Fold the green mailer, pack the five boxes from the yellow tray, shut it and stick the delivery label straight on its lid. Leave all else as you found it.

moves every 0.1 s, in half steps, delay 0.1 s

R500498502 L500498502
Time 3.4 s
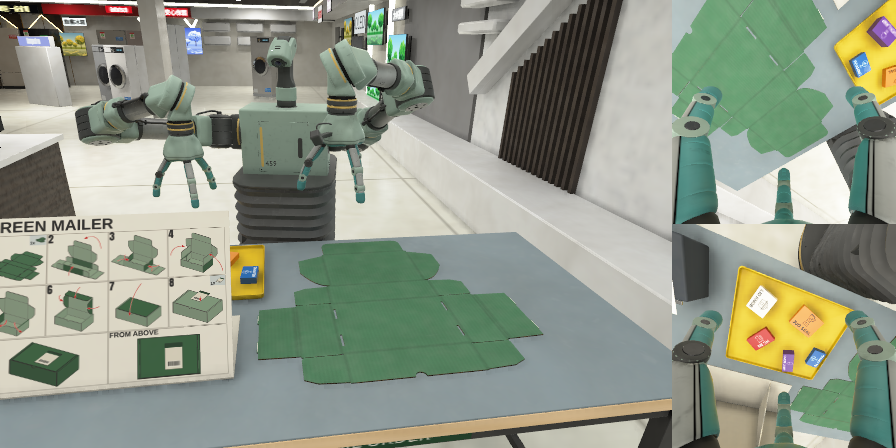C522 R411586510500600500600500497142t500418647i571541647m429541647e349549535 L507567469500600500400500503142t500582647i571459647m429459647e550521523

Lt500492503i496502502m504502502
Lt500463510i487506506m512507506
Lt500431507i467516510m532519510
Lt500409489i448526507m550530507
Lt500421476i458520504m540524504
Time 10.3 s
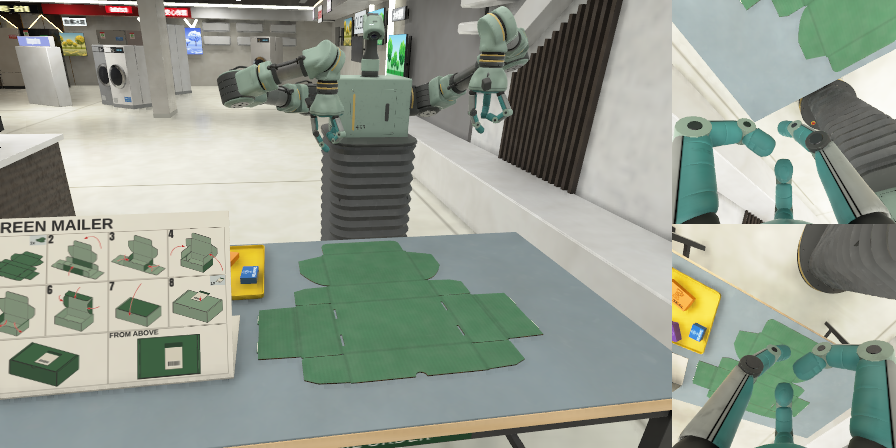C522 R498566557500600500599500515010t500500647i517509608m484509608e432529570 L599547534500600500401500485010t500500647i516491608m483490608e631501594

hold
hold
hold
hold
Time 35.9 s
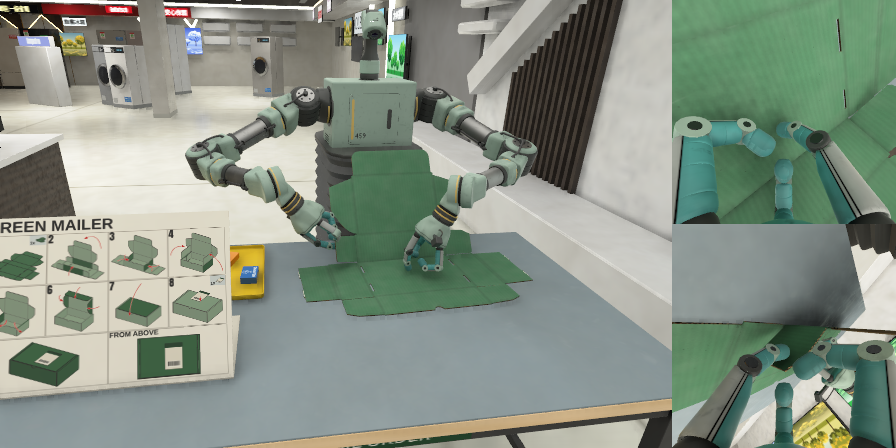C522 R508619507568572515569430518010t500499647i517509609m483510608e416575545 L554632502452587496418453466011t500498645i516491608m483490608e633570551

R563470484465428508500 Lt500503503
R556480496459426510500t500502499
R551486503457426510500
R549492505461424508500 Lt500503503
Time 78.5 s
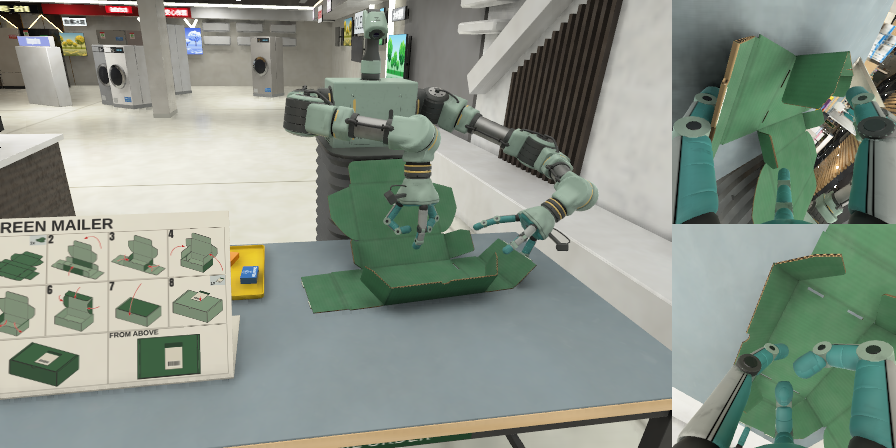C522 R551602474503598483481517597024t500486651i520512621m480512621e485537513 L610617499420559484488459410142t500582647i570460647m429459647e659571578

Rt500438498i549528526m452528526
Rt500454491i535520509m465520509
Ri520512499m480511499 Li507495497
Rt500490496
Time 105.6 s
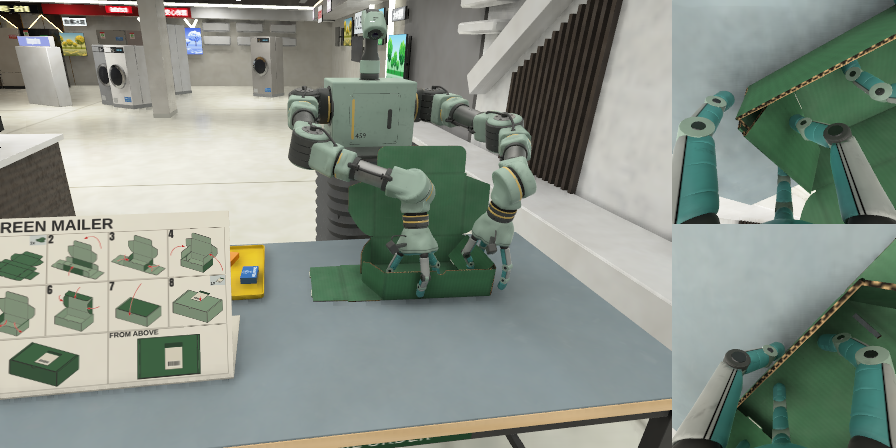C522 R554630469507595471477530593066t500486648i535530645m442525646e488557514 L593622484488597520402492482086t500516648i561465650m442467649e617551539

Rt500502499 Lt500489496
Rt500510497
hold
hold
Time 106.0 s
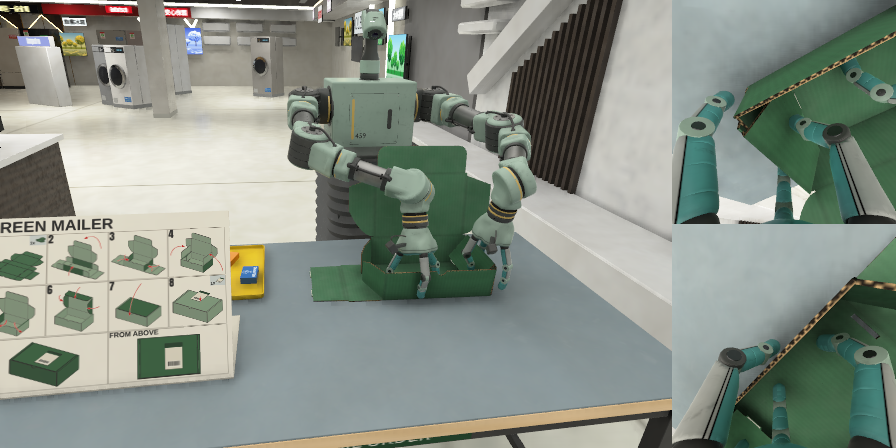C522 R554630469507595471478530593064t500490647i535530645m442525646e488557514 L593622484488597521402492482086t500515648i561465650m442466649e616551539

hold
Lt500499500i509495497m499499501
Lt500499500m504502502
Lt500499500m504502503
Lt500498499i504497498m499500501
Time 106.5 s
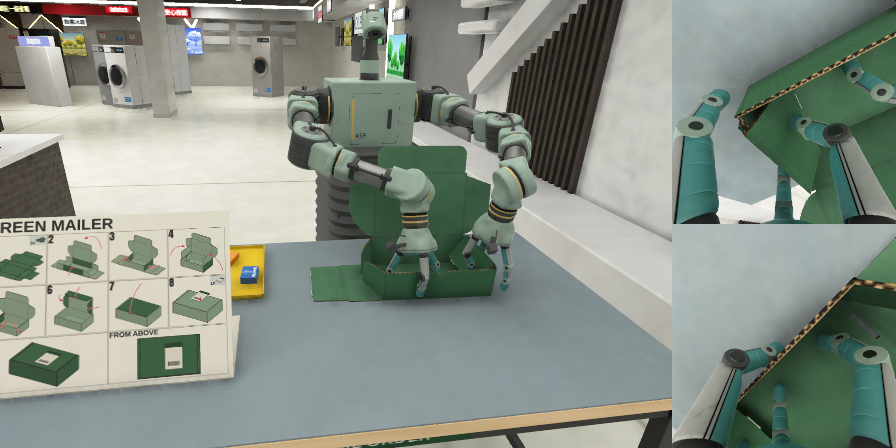C522 R554630469507595471478530593063t500491647i535530645m442525646e487557514 L593622484488597520402492482092t500518649i568461648m443467650e617551539

Li502498499m496498500
L508504499m493496499
Lm494496499
Lm494497499
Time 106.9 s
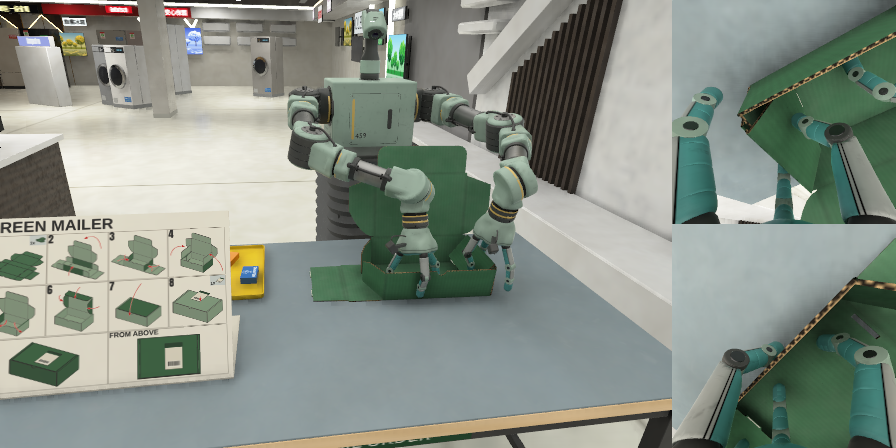C522 R554630468507595471477530593063t500491647i535531645m442525646e487557514 L594622484488597520402492482098t500519649i570459646m439465651e617551539

Lm494497498
Lm494497498
hold
hold
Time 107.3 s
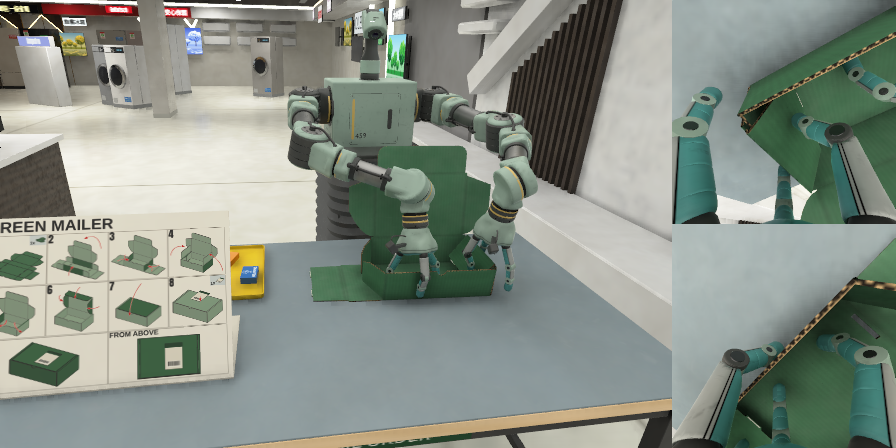C522 R554630468507595471477530593063t500491647i535531645m442525646e487557514 L594622484488597520402492482103t500519649i571459646m432461649e617551539

L500500516493500509500
L493496535486504520500
L495494551477506534500
L498494559470508543500
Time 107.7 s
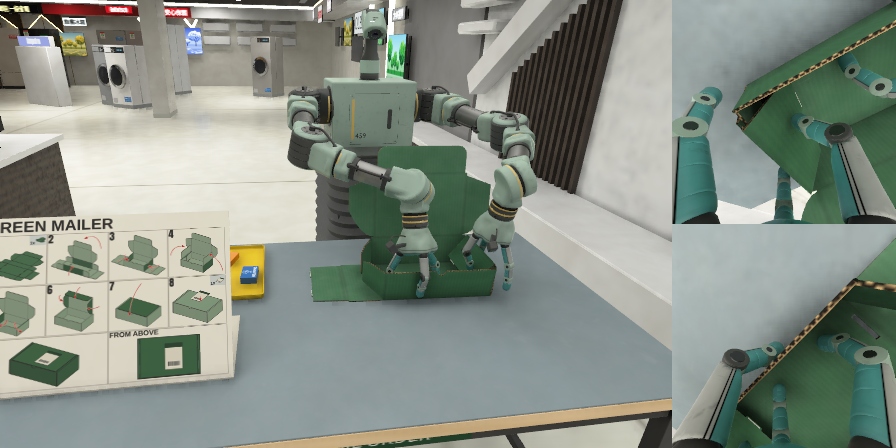C522 R554630468507595471477530593063t500491647i535531645m442526646e487557514 L592622487482597516402485484103t500518649i571459646m431460648e629551544

L504494558469506549500
L506494558469506553500
L512496557478504557500
L516498555486502558500
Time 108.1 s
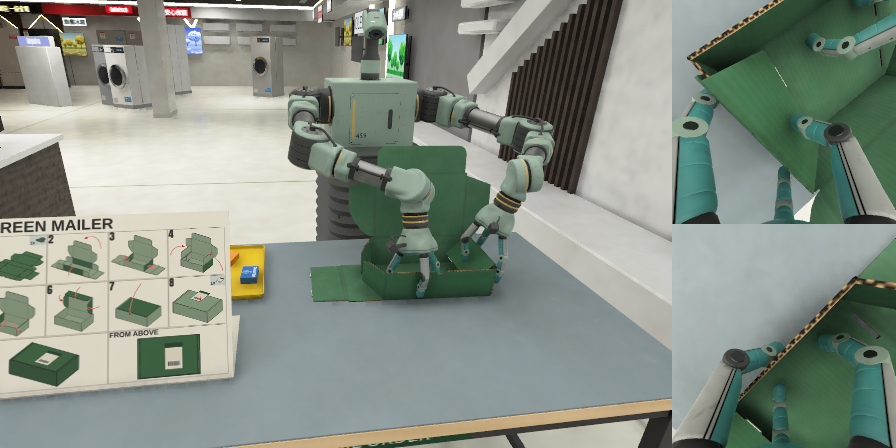C522 R554630468508595471477530593063t500491647i535531645m442525646e487557514 L592621496456590501410456494103t500517649i570459646m431460648e649560561

L508500541491488551500
L496504524494474541500
L486506505498468522500
L483508492501472506500
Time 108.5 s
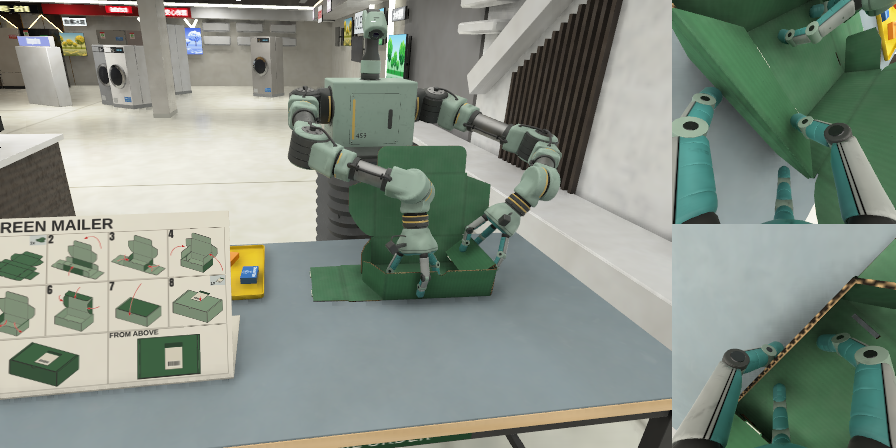C522 R554630468507595471477530593063t500491647i535531645m442525646e487557514 L592621502433574491427433492103t500517649i570459646m431460648e657569573

L484508482503484494500
L488508477503492490500
L492506483503498490500
L495502488m505502502
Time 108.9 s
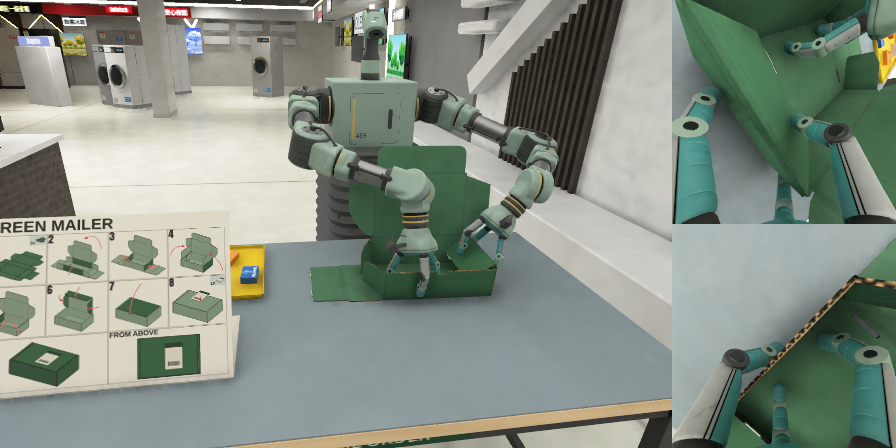C522 R554630469507595471477530593063t500491647i535531645m443525646e487557514 L590622500436575486426434484106t500517649i570459646m427458646e655569571

Lm509503504
Li501501500m510503504
L500500496498498500500i501502501m511503504
Li501501501m512503505
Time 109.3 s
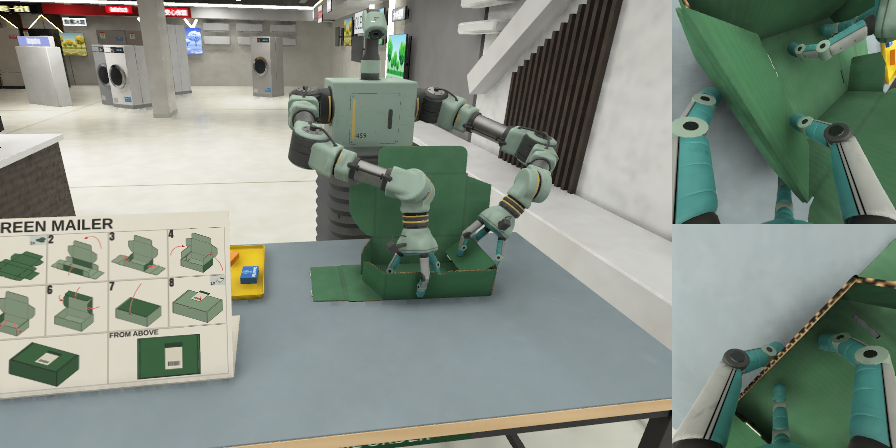C522 R554630469507595471477530593063t500491647i535531645m443525646e487557514 L590622499437577487425436483107t500517649i571459646m426458646e655568571

hold
hold
Rt500508496
Rt500512494
Rt500516492
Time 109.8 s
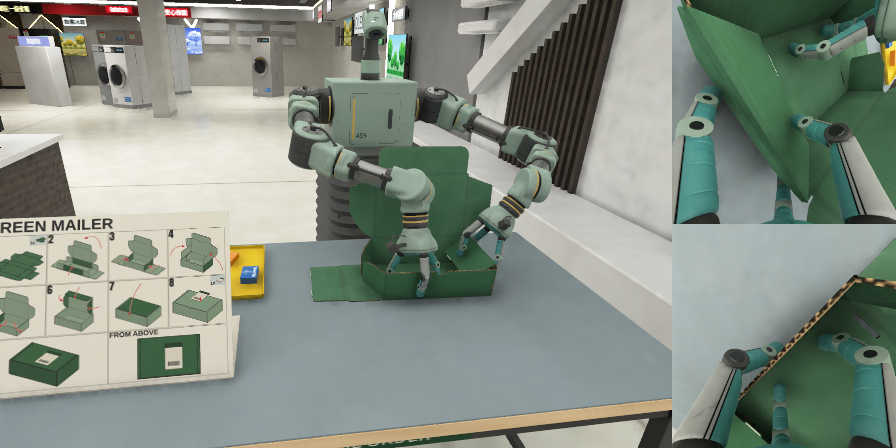C522 R554630468507595471477530593062t500492646i535531645m442526646e487557514 L590622500437577487425436483107t500517649i572459647m427457646e655568571

Rt500516491
hold
Rt500511494
hold
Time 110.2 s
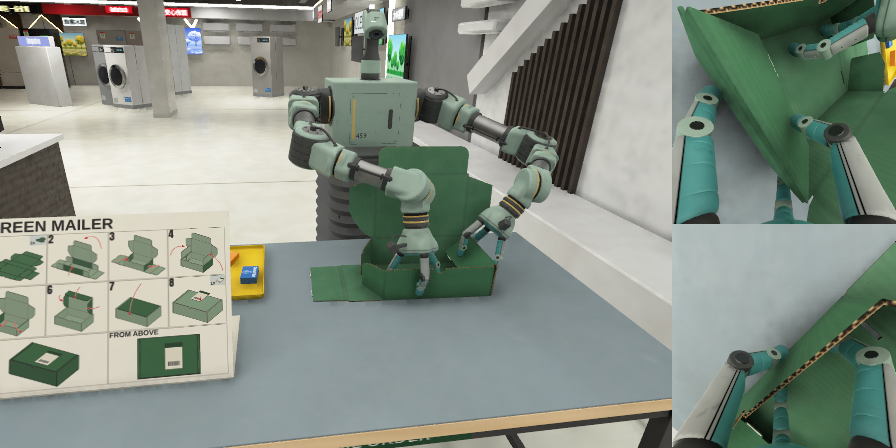C522 R554630468508595471477530593060t500498644i535533645m443527646e487557514 L590622500437577487425436483107t500517649i572459647m427457646e655568571

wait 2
L493500491498498496500
L491502489499498492500
L489504487501498486500
L489506489502500482500m507506504
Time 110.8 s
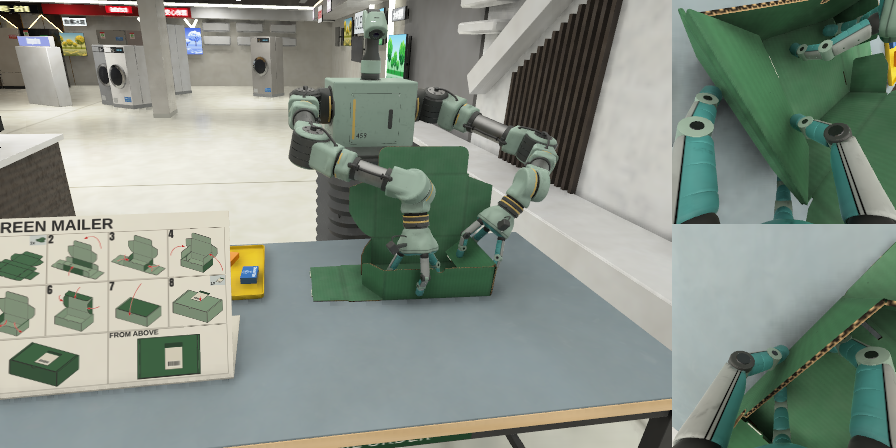C522 R554630468508595471477530593060t500498644i535533645m443527646e487557514 L589623499440579487423439481108t500517649i572459647m426456646e654567569

L489504489501500486500i500500499m510509505
Lt500499500
Li500500499
Lm513508507
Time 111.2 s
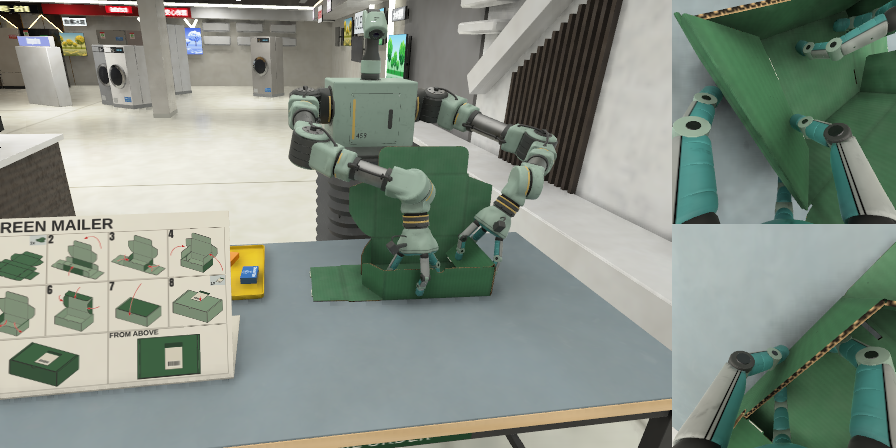C522 R554630468508595471477530593060t500498644i535533645m443527646e487557514 L589624498446583489419444481109t500517649i571459646m423456644e653566567

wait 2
Lt500483491
L493500495
Lt500486493
Lt500497499m515510508
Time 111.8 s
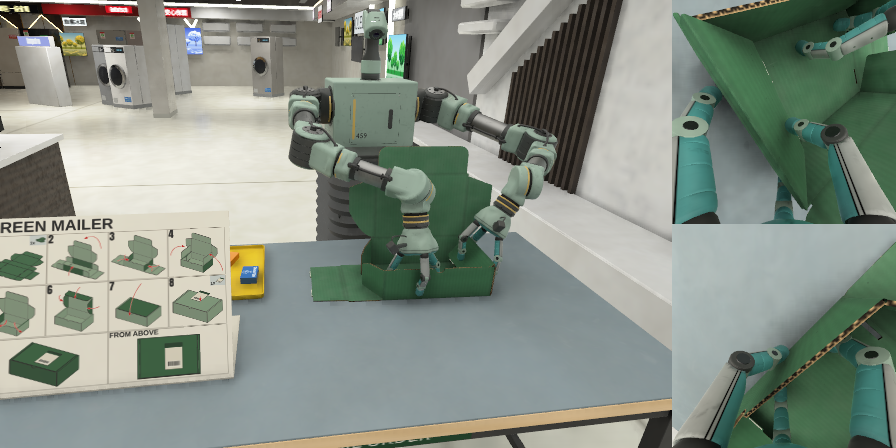C522 R554630468508595471477530593060t500498644i535533645m443527646e487557514 L589624498446583489419444481102t500505643i571459646m423455644e653566567

Lt500501501m516510508
Lm517509508
hold
hold
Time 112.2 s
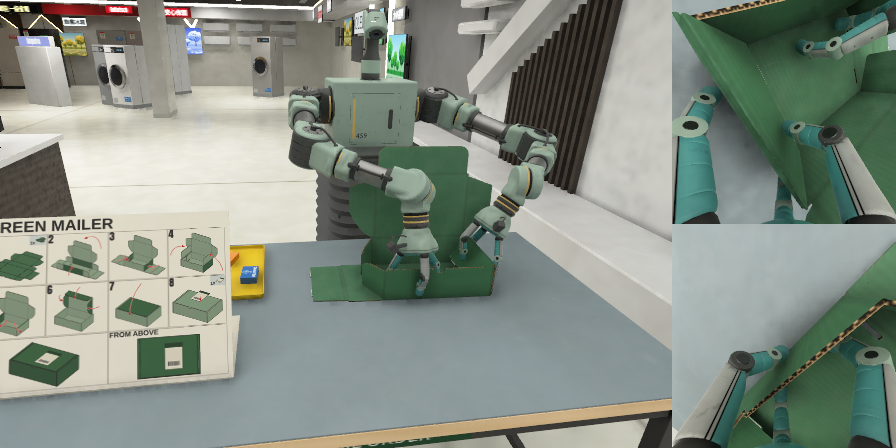C522 R554630468508595471477530593060t500498644i535533645m443527646e487557514 L589624499446583489419445481102t500506644i571459646m423455645e653566567

hold
Lt500483487
hold
Lt500486490
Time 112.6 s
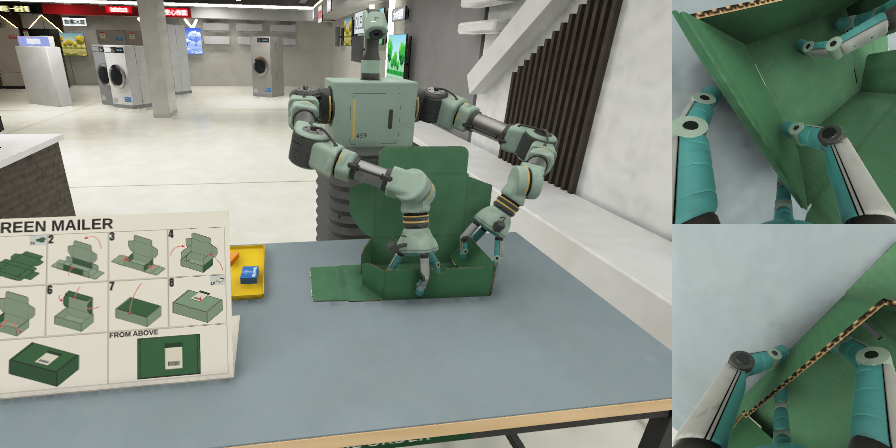C522 R554630468508595471477530593060t500498644i535533645m443527646e487557514 L589624499446583489419445481100t500498638i572459646m424454645e653566567

Lt500495496m517511508
Lt500496498i499500501m511508506
Lm511507506
Li498500502m512507506
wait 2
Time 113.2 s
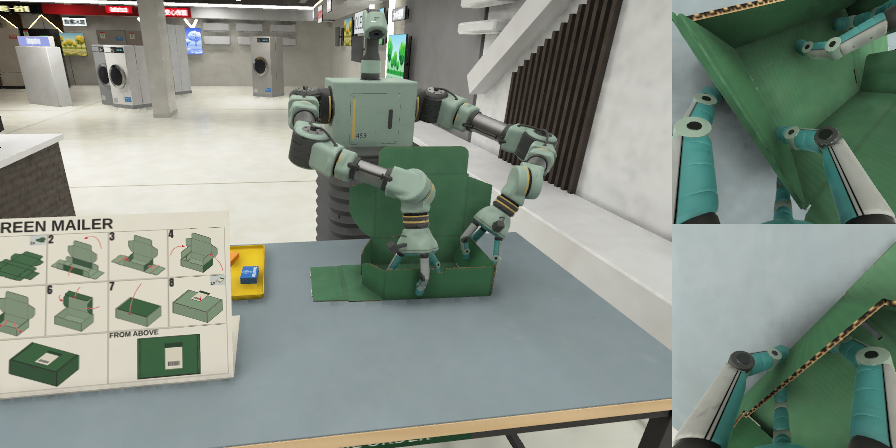C522 R554630468508595471477530593060t500498644i535533645m443527646e487557514 L589624499446583489419445481101t500497638i571458647m423453644e653565567

L502500498498506498500
L506502503497514494500
L511502509499524490500
L513502509501528486500i504500497
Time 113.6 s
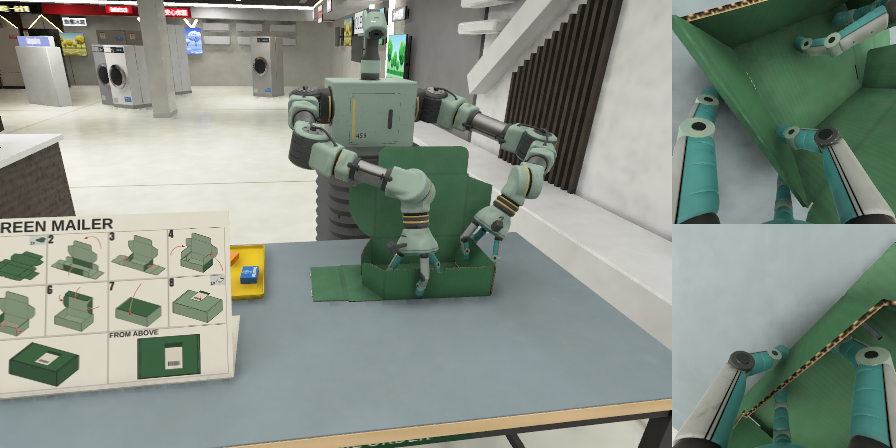C522 R554630468508595471477530593060t500498644i535533645m442528646e488557514 L589624499447585492416447487097t500498639i571457647m427457647e652564566

L512502497502522482500t500494496i506501497m507503503
L506502481502512478500i507502497m502500501
L503500468502504476500t500494496i505504498m505503502
L500500460501498474500i501504500
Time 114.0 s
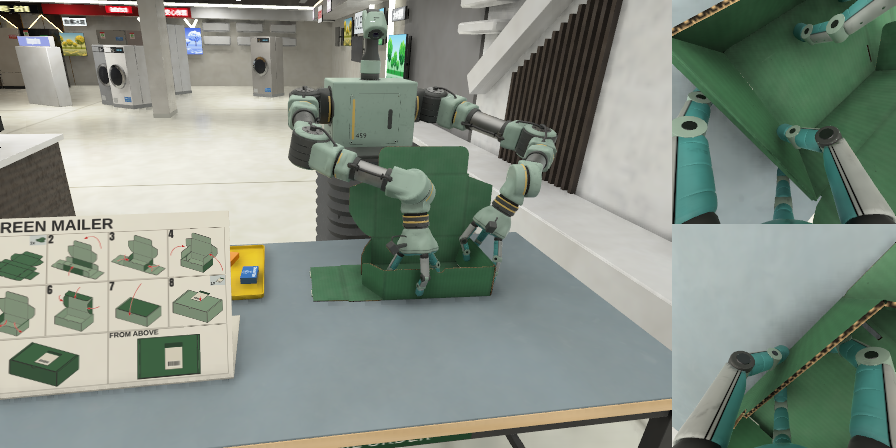C522 R554630468508595471477530593060t500498644i535533645m442528646e488557514 L590624498457590498410457495096t500499640i576458644m432459649e648560560

L495502466501494468500i497504502
L490504477501492466500
L491502489501494472500
L495500494
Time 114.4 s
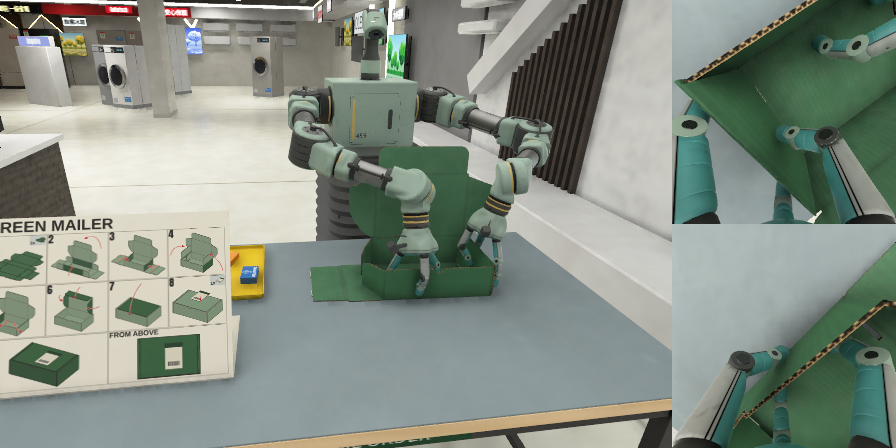C522 R554630468508595471477530593060t500498644i535533645m442528646e488557514 L590625493474596498404473491093t500497639i573460646m435459650e641556554

Lt500497498i501502500m503504502
Li502502500
hold
Lm503504501
L500500496500500498500t500514508i492502501m498502496
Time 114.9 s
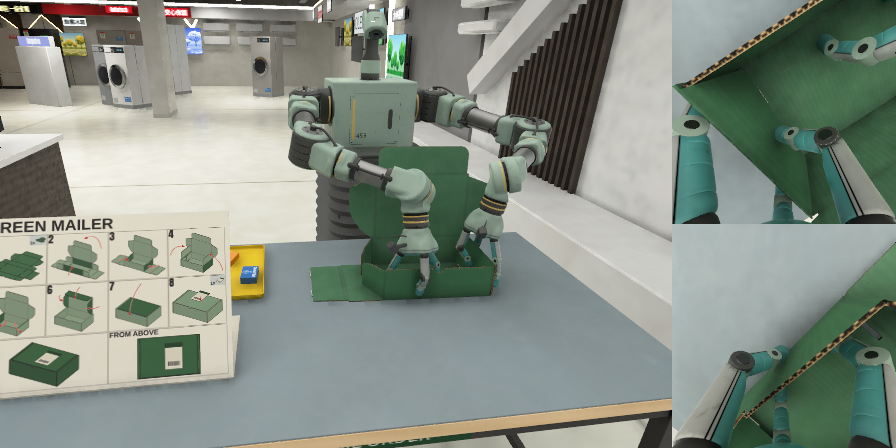C522 R554630468508595471477530593060t500498644i535533645m442528646e487557514 L590625493476597498403476490094t500497639i575460646m435460650e641555553

L501502492501500492500
L501504490505500487500
L501504490506502483500i495502500m501502499
L501502492507502485500i495503500m503503500
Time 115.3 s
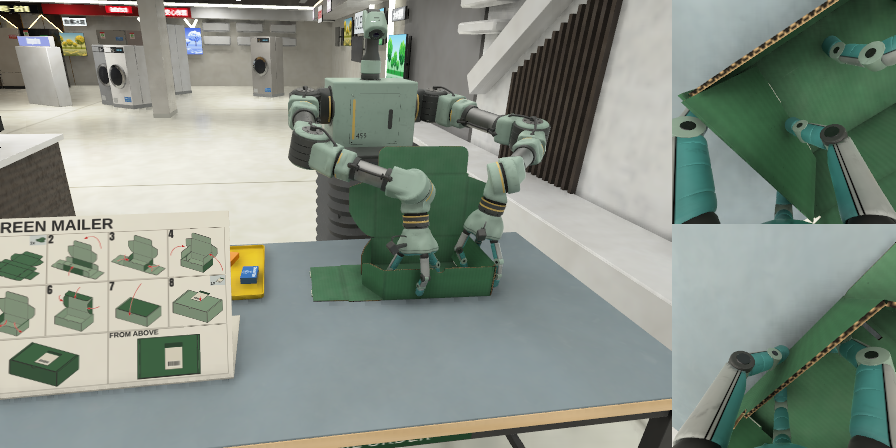C522 R554630468508595471477530593060t500498644i535533645m442528646e487557514 L590626492482598500402482490094t500511647i566461647m434461647e637554550

L503500492505502487500i496503500m504503500
L503500492505500489500i495503500m504502500
L503500492505500489500i495503500m504502500
L503498492i496503500m504502500
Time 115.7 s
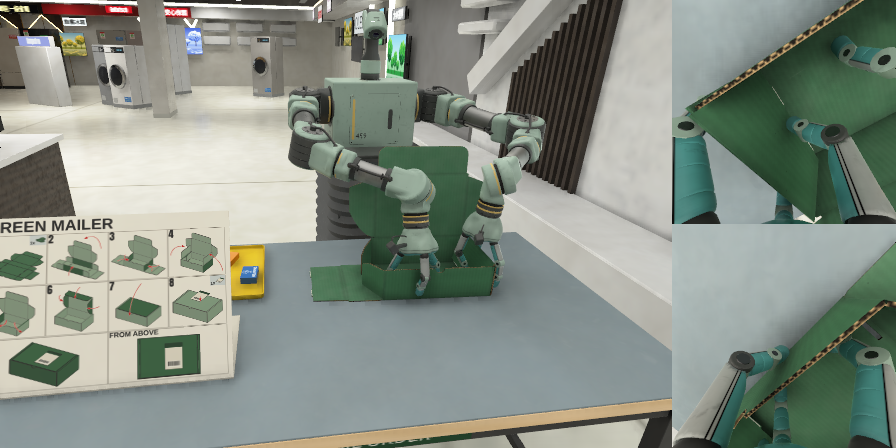C522 R554630468508595471477530593060t500498644i535533645m442528646e487557514 L591627490489599503401489490086t500512647i561464646m439465647e633552547

L503498492504500496500i495503500m504502500
L505496491504500498500i495503501m504502500
L505496491504500498500i495504500m504502500
L505496491504500498500i496503500m504503500
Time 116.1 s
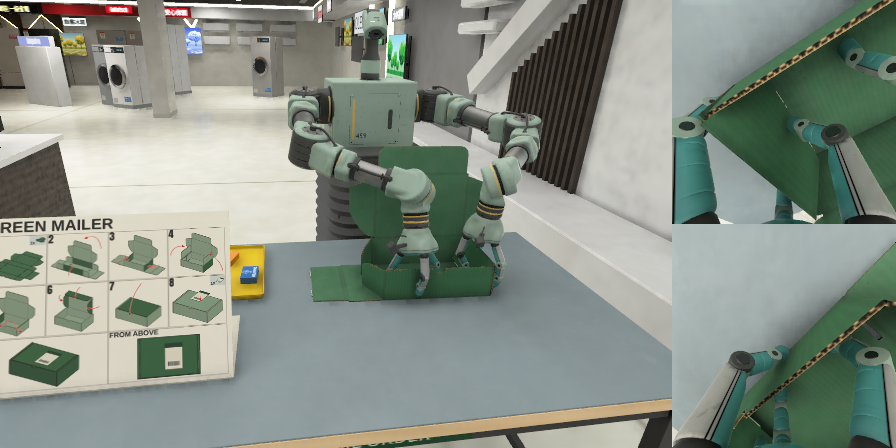C522 R554630468508595471477530593060t500498644i535533645m442528646e487557514 L592626489491599506401491490079t500513647i555467647m443467647e630551546

L505496493504500498500i496503500m504503500
L505494493506500497500i496503500m504503500
L507494491i496503500m504502500
L505494491504502498500i496503500m504502500
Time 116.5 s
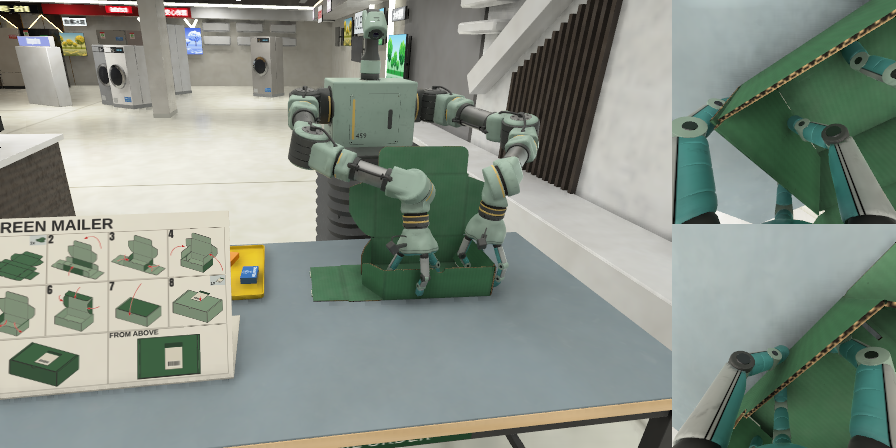C522 R554630468508595471477530593060t500498644i535533645m442528646e487557514 L593626488492599509401493490072t500513648i551470647m448470647e628551544

L505496493504502498500i496503500m504502500
L507496493504500498500i496503500m504502500
L507496491504500498500i496503500m504502500
L507494491504500500500i496503500m504503500
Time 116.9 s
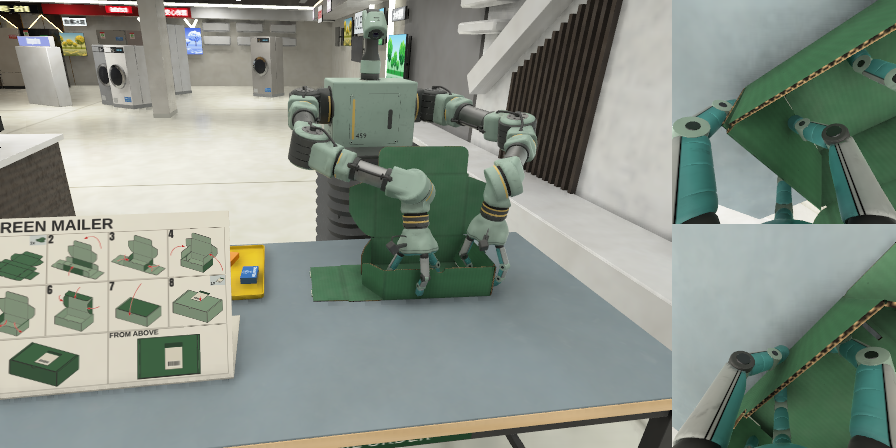C522 R554630468508595471477530593060t500498644i535533645m442528646e487557514 L593625486493599511401494490066t500514648i546473646m452472647e625550543

L507494493504500500500i496503500m504503500
L507496493504500502500i496503500m504503500
L507496493504500502500i496503500m504502500
L507496493504500502500i496502500m504502500
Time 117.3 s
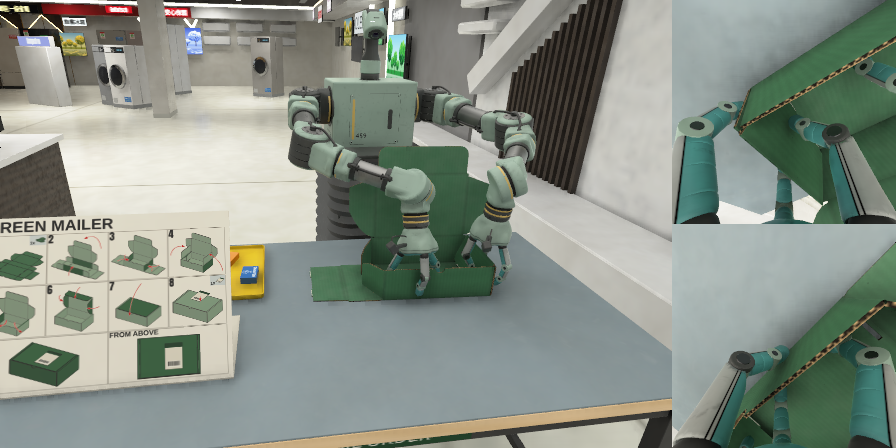C522 R554630468508595471477530593060t500498644i535533645m442528646e488557514 L594624485492599514401494490059t500515648i542476647m457475647e623550541

L509496493504500502500i496502500m504502500
L509496491i496503500m504502500
L509496491504500502500i496503500m504502500
L509496491i496503500m504502500
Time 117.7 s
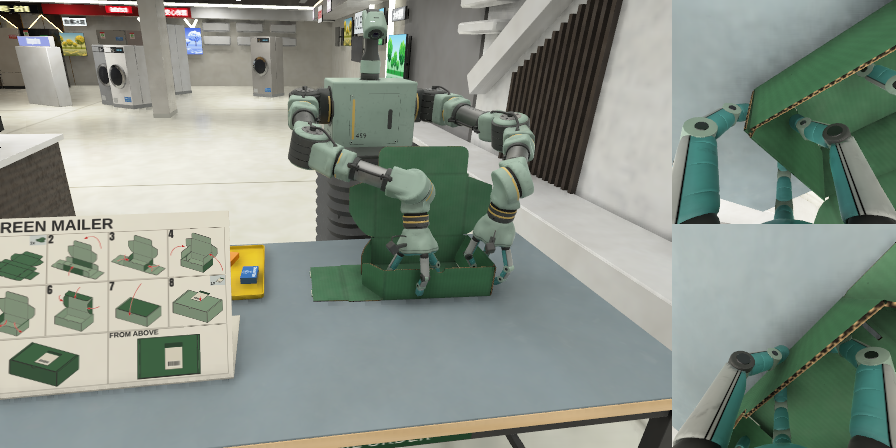C522 R554630468508595471477530593060t500498644i535533645m442528646e488557514 L595624483491598516401493490053t500516648i537478647m461478647e620550540

L509496493504500500500i496502500m504502500
L509496493504500500500i496502500m504502500
L509496493i496502500m504503500
L509496493504500500500i496503500m504503500
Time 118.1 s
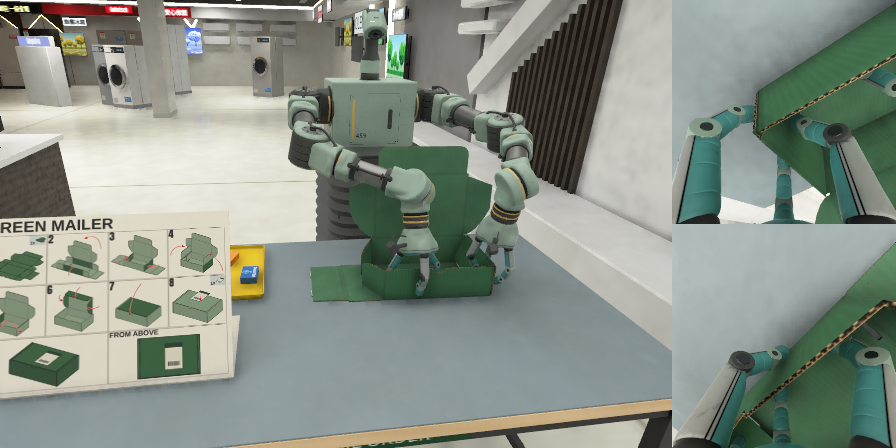C522 R554630468508595471477530593060t500498644i535533645m442528646e488557514 L596623482491598518401492490047t500517649i533481647m465480647e616550539

L510498495i496503500m505503500
L510498495504500498500i496503500m505502500
L512500495i495503500m505502500
L510500495m505502500
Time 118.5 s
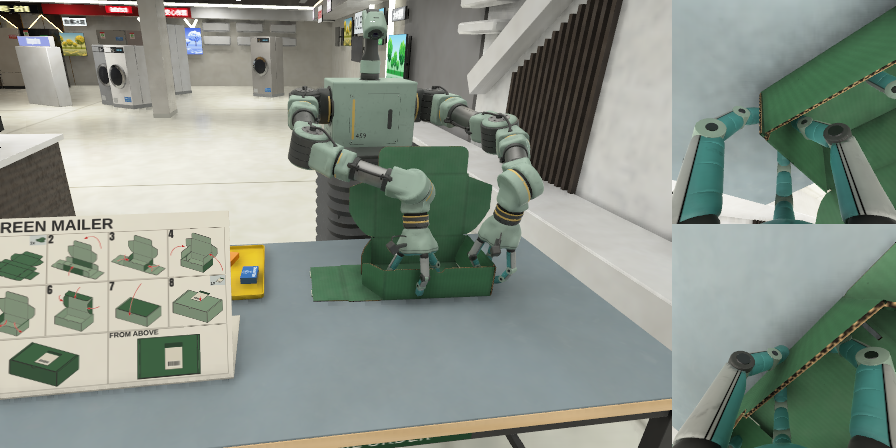C522 R554630468508595471477530593060t500498644i535533645m442528646e488557514 L596622481491597521401493490040t500518649i529483647m471483647e611551537

Li495503500m504503500
Li495503500m504503500
Li495503500m504503500
Li495504500m505503500
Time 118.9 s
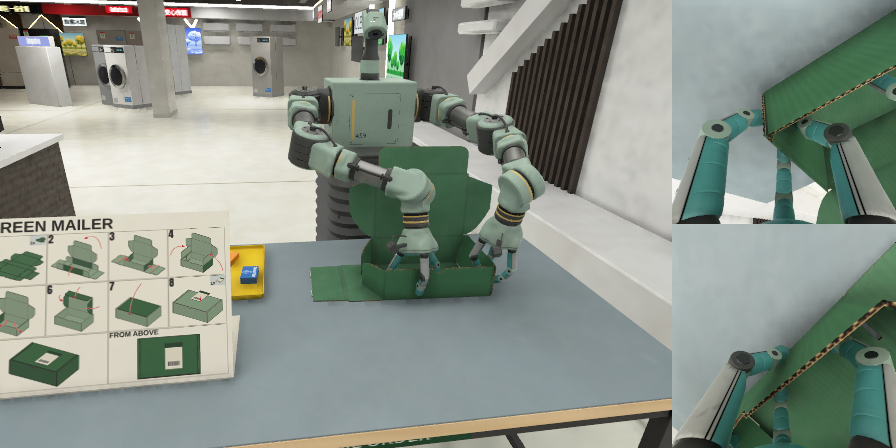C522 R554630468508595471477530593060t500498644i535533645m442528646e488557514 L597622480491597521401493490034t500518649i524485647m475486647e610551537

Li495504500m505503500
Rt500498501i501499502m500504501 Li494504499m500500499
Rt500499500i500500501m500501500 Li494505499
Ri501501500m499501500 L504500504i494505499m498500500
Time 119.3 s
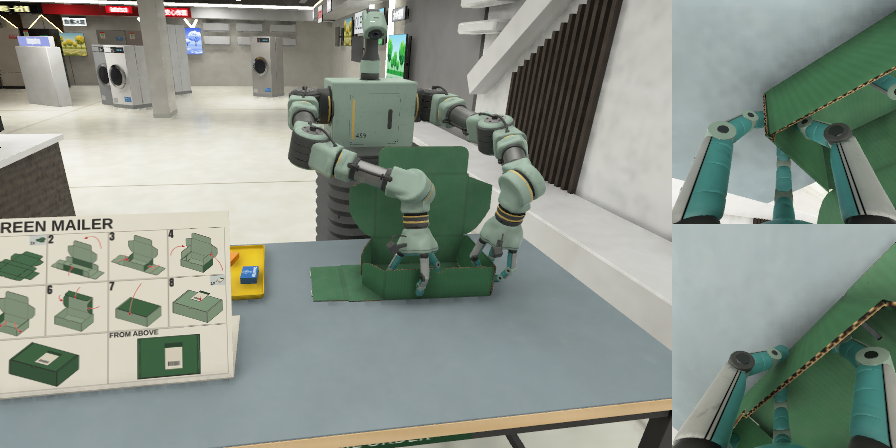C522 R554630468508595471477530593060t500496645i535532645m442526646e487557514 L597622480491597521401493490030t500518649i520487648m477486646e610551537

R496516504t500500499i502502500m498503500 Li494505499m499500500
R498502504t500499499i504504501m497504500 Lt500493497i493505498
R498482504t500498499i505505501m496505500 Li493506498
R498460504t500478500i517506502m488511500
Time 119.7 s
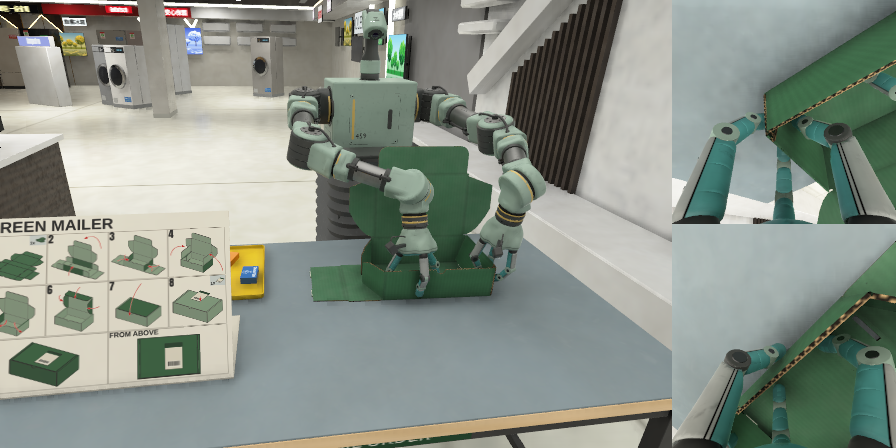C522 R554630468508595471477530593065t500493645i535533644m440528646e487556514 L597623480491597521401493490028t500518649i517487648m477486646e610551537

R498430504t500460499i527507501m486514499 Lt500494498i494506499
R499408508500502498500t500459501i518500501m491510500 Lt500491496i494507496m504503498
R504400520511510489500t500473500i506496500m499504500 Lt500484492i485512491m514509494
R509402533526522479500t500489501i497494500m505499501 Lt500477487i477517484m522513489
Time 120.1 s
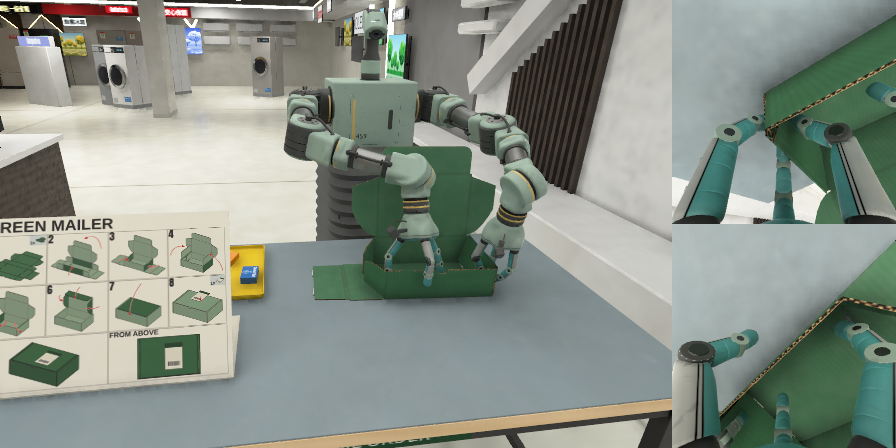C522 R554617469509595471479530593117t500451646i557536646m428541646e484548513 L598623480491597521401493490024t500516648i514487647m479487645e611551537

R516416543539532468500i494494501m507497501 Lt500476487i477518483m521514489
R519432548547538463500i494495501m506497501 Lt500477487i484517487m513512492
R519442550550542459500i494496500m506497500 Lt500478488i491517491m505511496
R522446554552544457500i494496500m506497500 Li487515489m509510493
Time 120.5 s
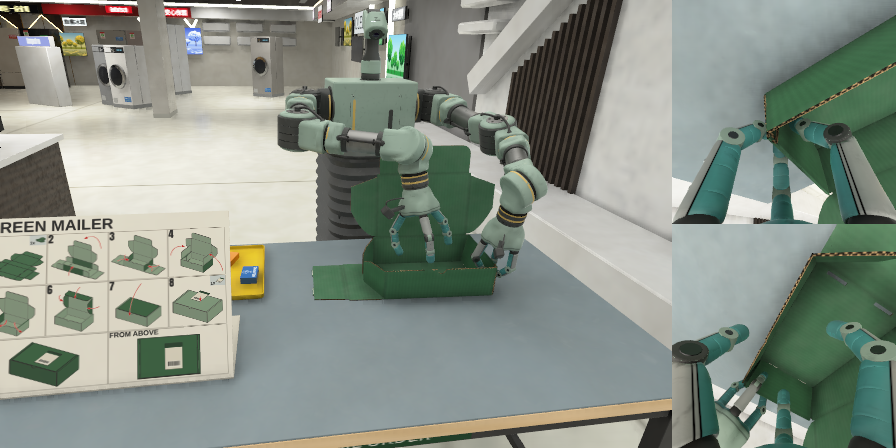C522 R558605477525597492503508600107t500448646i551529647m436537647e479546513 L598623480491597521401493490011t500514647i505490643m491489642e611551537

R520448554552544457500i494497500m506497500
R519452552550540459500m505497499
R512466537535528472500m506497500
R506480519i499499500m506497500
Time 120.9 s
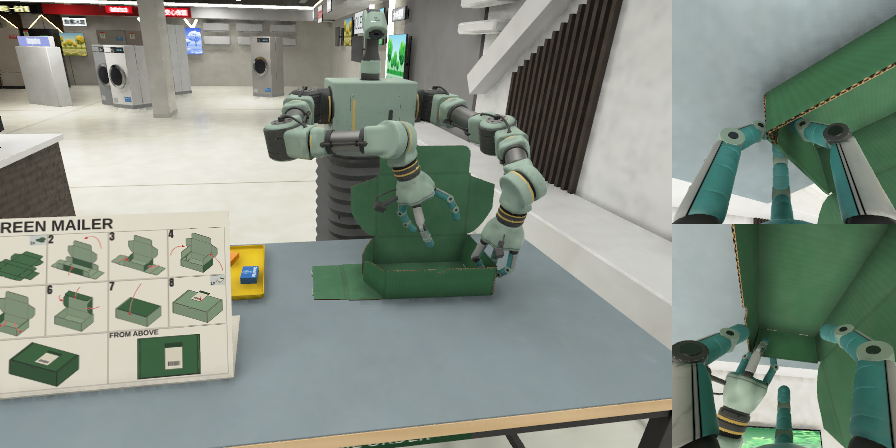C522 R561597486547588510525476594098t500448646i545527647m443533647e472553513 L598623480491597521401493490011t500514647i504489643m491489641e611551537

R503492508506504495500m506497500
Rm506496500
Rm506496500
Rm506496500
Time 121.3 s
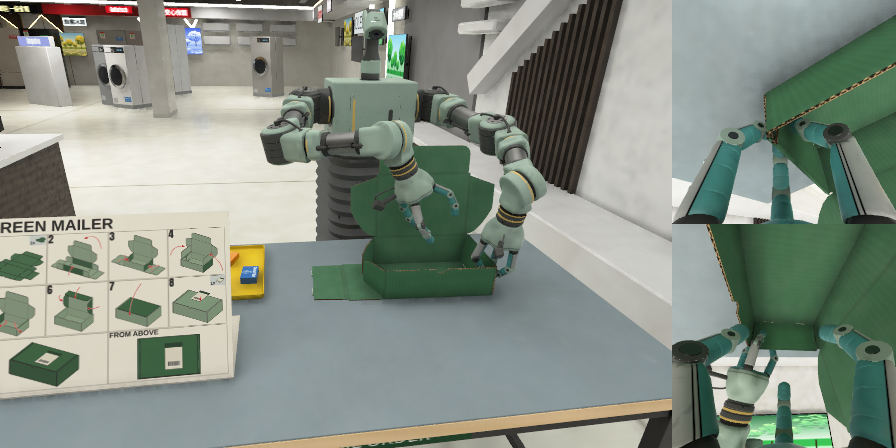C522 R562596487549587511526473593092t500448646i545526647m450529647e471554514 L598623480491597521401493490011t500514647i504489643m491489641e611551537

Rm505497500
Rt500505502i498499501m505498501
Rt500524505i492497505m510494505
Rt500548503i480492508m520488508
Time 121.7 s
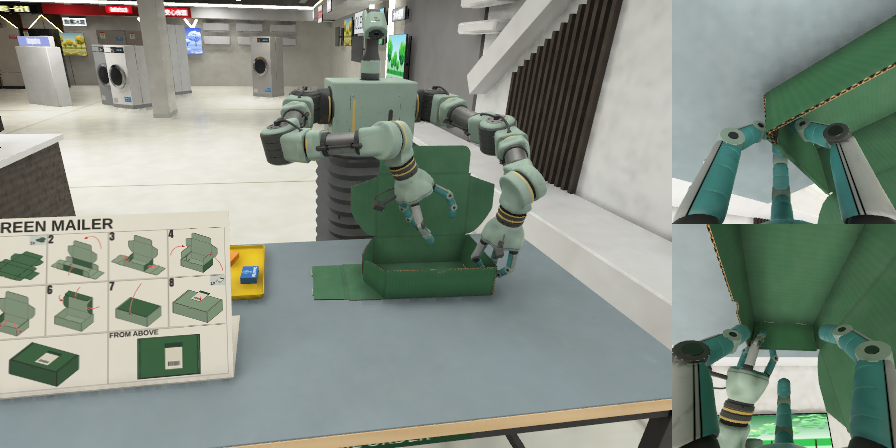C522 R562596487549587511526474593081t500455649i543526648m456525648e471554514 L598623480491597521401493490011t500514647i504489643m491489641e611551537

Rt500565491i473489507m525485508
Rt500563478i477490504m524486504
Rt500538482
Rt500519488m509494499
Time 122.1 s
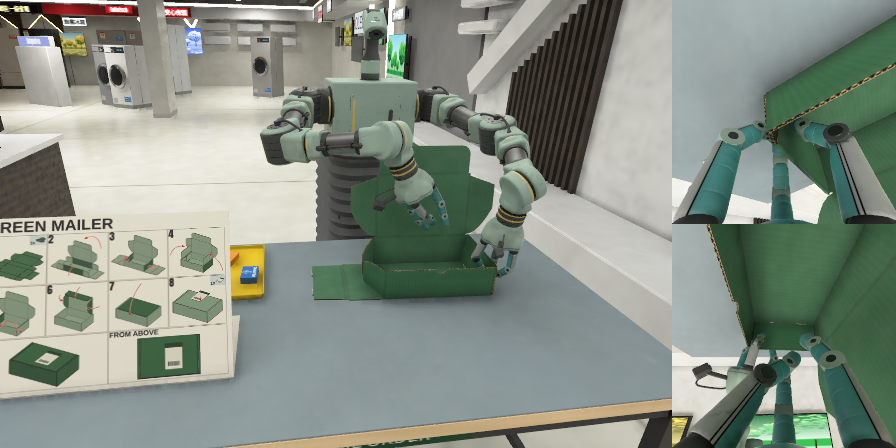C522 R562596487549587511526474593033t500527635i519516656m481511656e471554514 L598623480491597521401493490011t500514647i504489643m491489641e611551537

Rt500505497i496498499m504497499
Rt500496503i490493491m507496492
Rt500482511i495494477m505498476
Rt500472514i502497460m502500460
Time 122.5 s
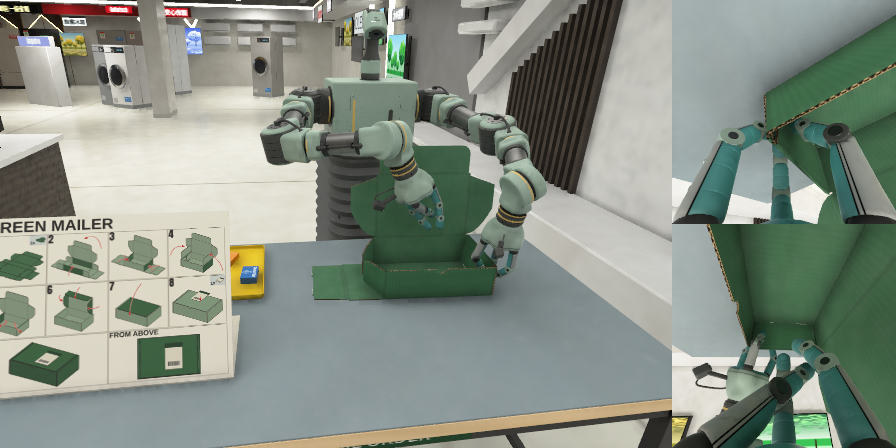C522 R562596487549587511526474593014t500526636i508508647m492504647e471554514 L598623480491597521401493490011t500514647i504489643m491489641e611551537

Rt500475510i508501465m493505462
Rt500482508m493506475
Rt500490505i502503487m498504486
Rt500495502m497502496
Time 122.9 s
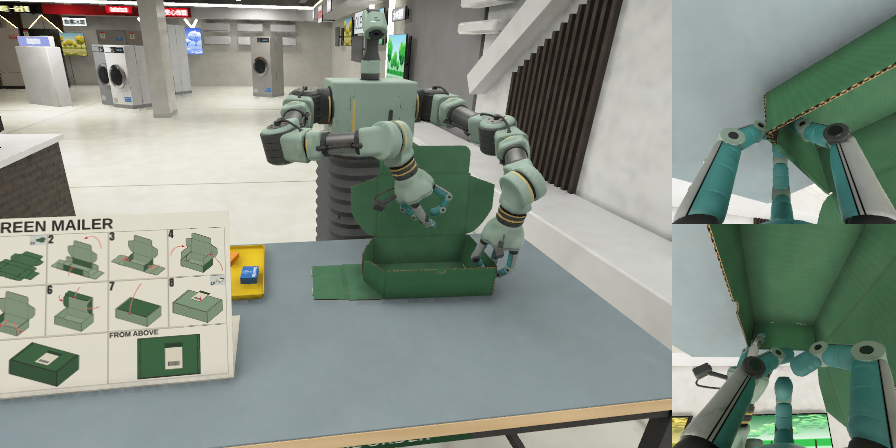C522 R562596487549587511526474593010t500504645i515509611m485508610e471554514 L598623480491597521401493490011t500514647i504489643m491489641e611551537

Ri501501497
R521504510506508497500
R559518522516522496500
R594530535525534493500e573550505
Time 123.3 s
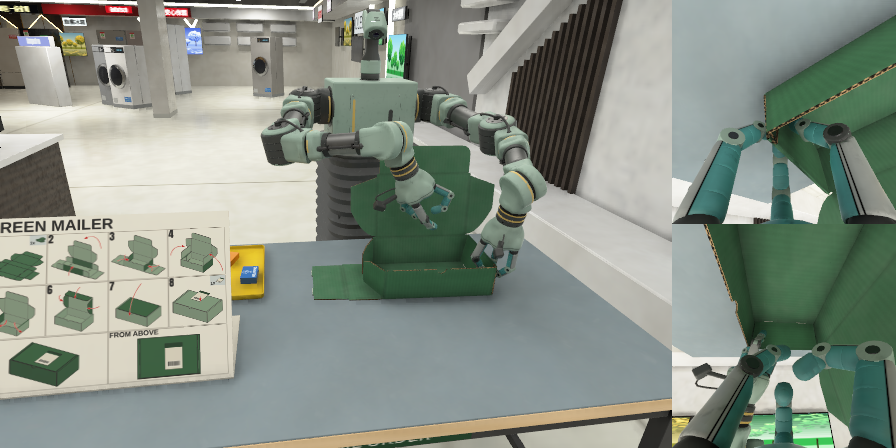C522 R565597488550586512530470591009t500500647i516509608m483509609e473555514 L598623480491597521401493490011t500514647i504489643m491489641e611551537

R613536541531542493500e589560509
R617540540533544491500
R617540540535544490500
R604546536533540491500
